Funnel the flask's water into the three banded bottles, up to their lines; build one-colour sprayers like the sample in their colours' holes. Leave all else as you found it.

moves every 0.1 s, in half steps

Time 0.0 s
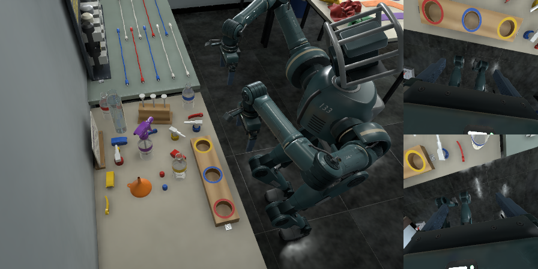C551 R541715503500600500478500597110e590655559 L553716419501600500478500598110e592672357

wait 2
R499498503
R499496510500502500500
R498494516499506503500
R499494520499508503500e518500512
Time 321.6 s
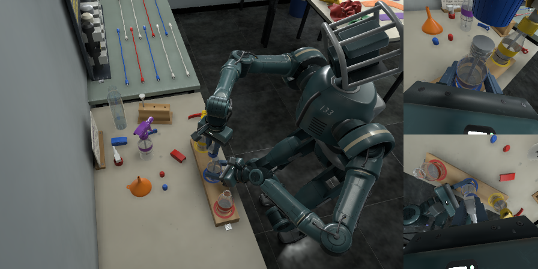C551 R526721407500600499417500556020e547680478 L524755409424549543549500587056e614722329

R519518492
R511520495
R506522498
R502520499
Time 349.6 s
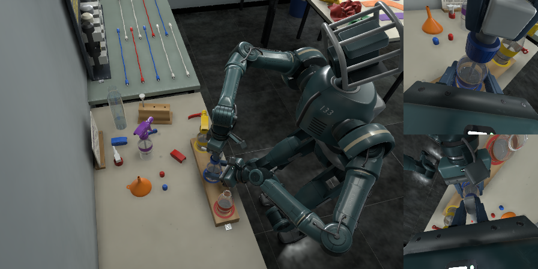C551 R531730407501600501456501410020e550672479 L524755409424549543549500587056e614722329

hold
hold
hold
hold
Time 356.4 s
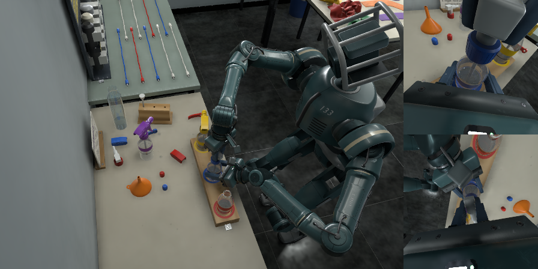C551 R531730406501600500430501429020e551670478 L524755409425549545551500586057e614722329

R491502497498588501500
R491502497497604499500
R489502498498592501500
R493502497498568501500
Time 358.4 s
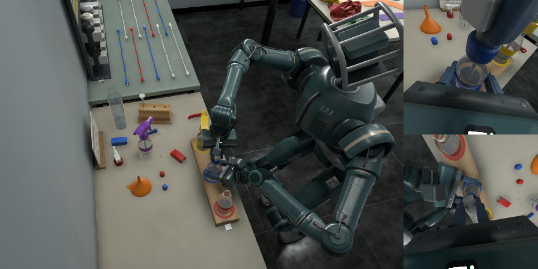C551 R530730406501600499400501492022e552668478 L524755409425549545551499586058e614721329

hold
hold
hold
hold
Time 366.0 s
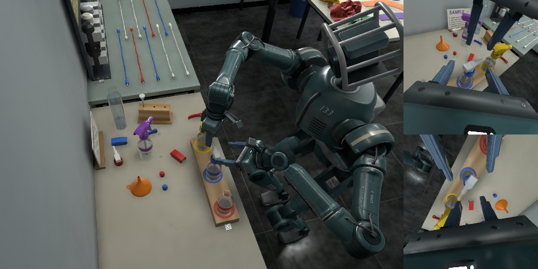C551 R524714412496600497456495410042e551665485 L534719402424549543549499587073e622702322

R477488527504392509500 L509438503
R479492526505390511500 L504474502
R477494527506390513500 L500496500
R478494529508390512500
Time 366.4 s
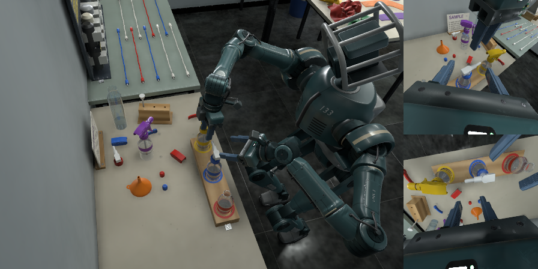C551 R518711418491599494544499410042e549667491 L535711403424549543549499587073e622698322

R480496531509392513500e492504532
R478500529509392513500e493504533
R478502529512390514500
R481506529513390516500
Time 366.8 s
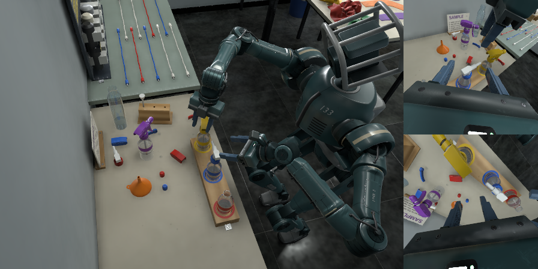C551 R514711425486599492595511470042e547669498 L535711403424549543549499587073e622698322

R481508529513392516500
R480510531516392516500
R480514531517392515500
R481516529518392517500
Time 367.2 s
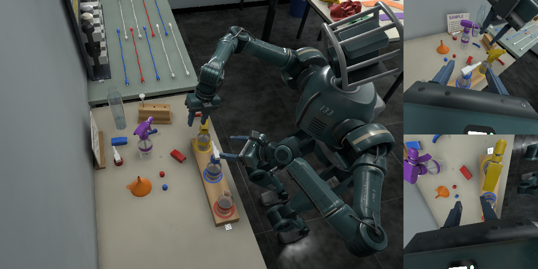C551 R509714431482598490585521548042e545672506 L535711403424549543549499587073e622698322

R482518531519392518500
R482520531519394518500
R482522531521394517500e500512536
R484524530522394519500
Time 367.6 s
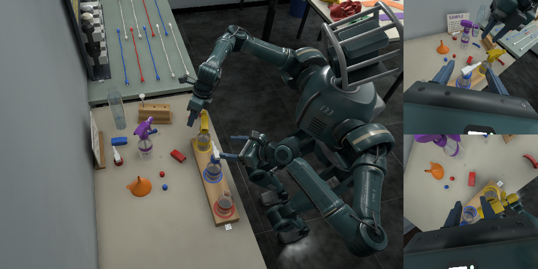C551 R506718438477597488523518596042e545676513 L535711403424549543549499587073e622698322

R485522532523396521500
R487524531522402519500
R487518523520422516500
R491512516515446512500
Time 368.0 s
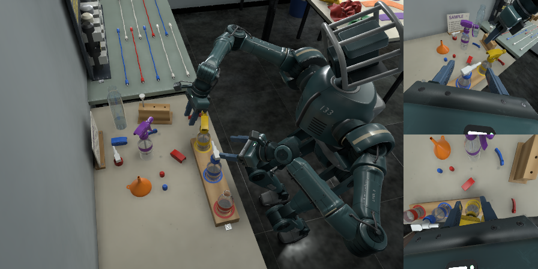C551 R503722443473595486459502591042e545680520 L535711403424549543549499587073e622698322

R496506508509470506500
hold
hold
hold
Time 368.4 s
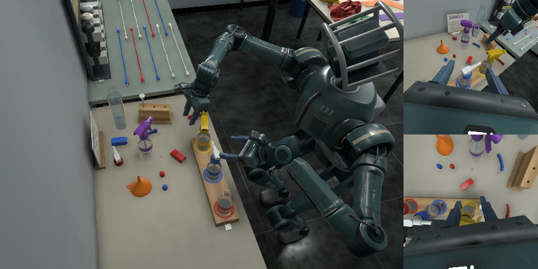C551 R502723444473595486451499587042e545680522 L535711403424549543549499587073e622698322

hold
hold
hold
B504497500
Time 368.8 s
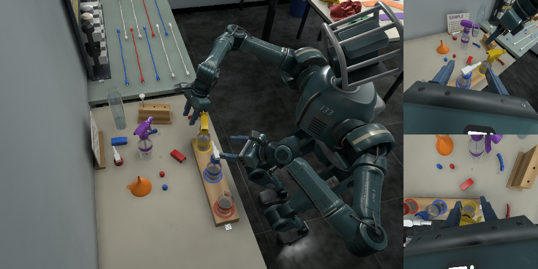C551 R502723444473595486451499587042e545680521 L535711403424549543549499587073e622698322

B511492499
B520484499
B528477498
B534471498
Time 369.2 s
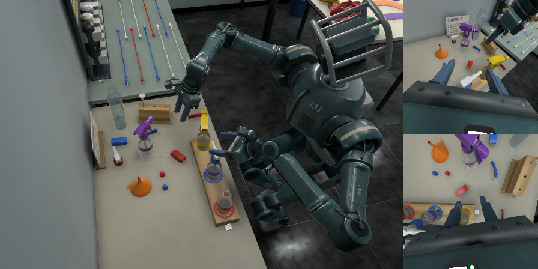C551 R491723449473595486452499588042e536680525 L524711408424549543549499587073e613698325

B538468498
B540467498
B540468498
B536471498
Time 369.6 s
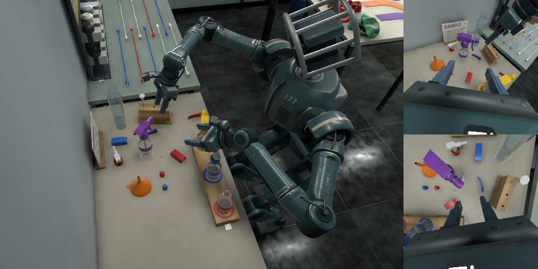C551 R473723458473595486452499588042e517680535 L505711416424549544550499587073e592698334

B530476498
B522482498
B513489499
hold
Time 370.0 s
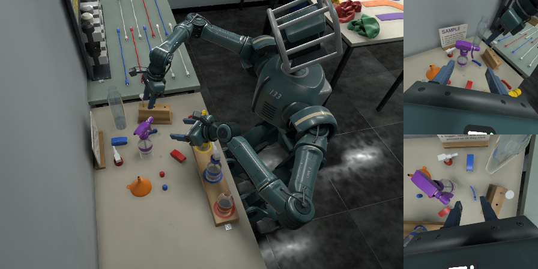C551 R461723464473595486453500588042e505680541 L493711422425549544550499587073e579698340

hold
hold
hold
hold
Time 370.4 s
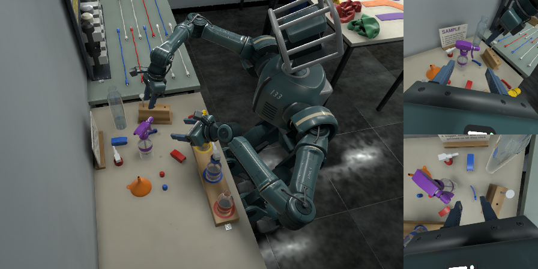C551 R461723463473595486453499588042e505680540 L493711422425549544550499587073e579698340

hold
hold
hold
hold
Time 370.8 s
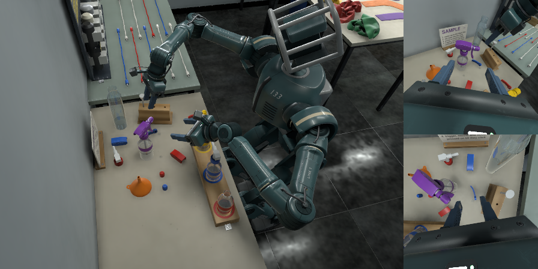C551 R461723464473595486453499588042e505680541 L493711422425549544550499587073e579698340

hold
hold
hold
hold
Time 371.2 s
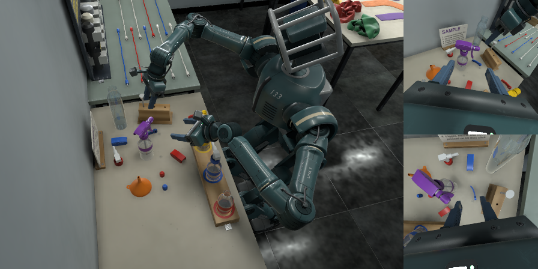C551 R461723464473595486453499588042e505680541 L493711422425549544550499587073e579698340

hold
hold
R500512500500500500482
R498530501
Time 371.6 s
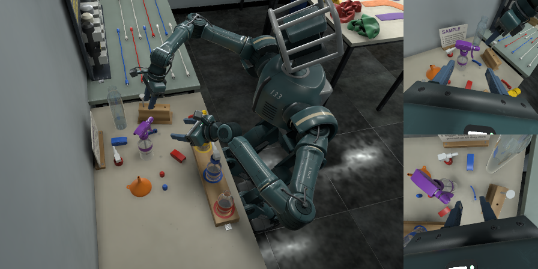C551 R461724463473595486453499588036e505681541 L493711422425549544550499587073e579698340

R497558502
R495580503
R495598503
R495604503
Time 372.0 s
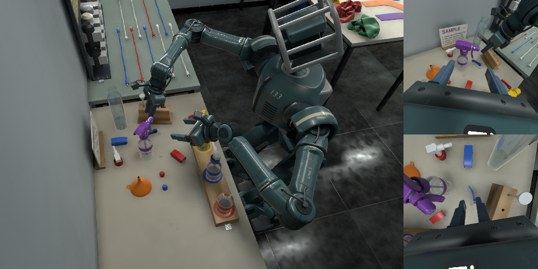C551 R460742464473595486453500588024e504688542 L493711422425549544550499587073e579698340

R496600505
R496588505
R497566502
R498540501
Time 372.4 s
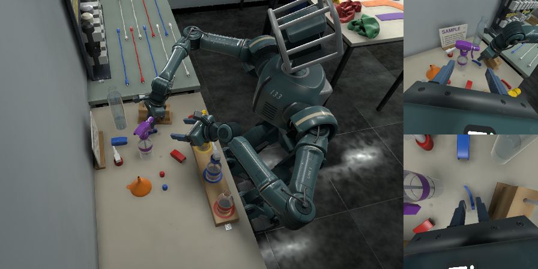C551 R460759465473595486453500588024e503697542 L493711422425549544550499587073e579698340

R500518500
hold
hold
hold
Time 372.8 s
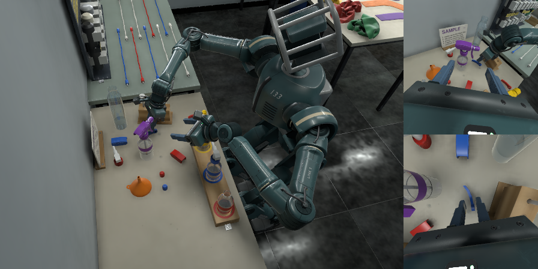C551 R460760465473595486453500588024e503698542 L493711422425549544550499587073e579698340

hold
hold
hold
hold
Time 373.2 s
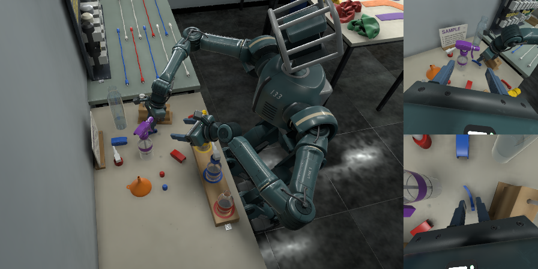C551 R460760465473595486453500588024e503698542 L493711422425549544550499587073e579698340

R502500499
hold
hold
hold
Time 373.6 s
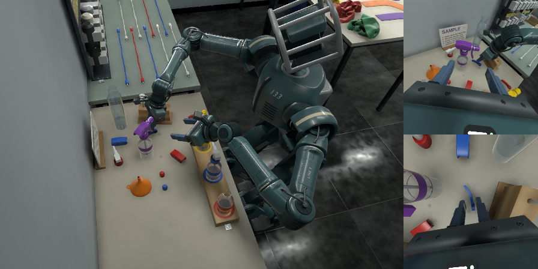C551 R460760465473595486453500588024e503698542 L493711422425549544550499587073e579698340

hold
hold
hold
hold
